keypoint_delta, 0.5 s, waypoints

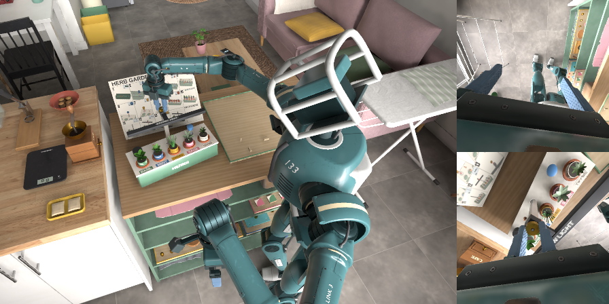R -296 867 1028, -2 100 1, 95 2 -32, 23. L -44 778 331, 0 100 0, -7 0 100, 110. Base. Camera 1174, -1 75 67, 100 2 0

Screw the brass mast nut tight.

R496500504522501490479499508 L500500500 B500500500
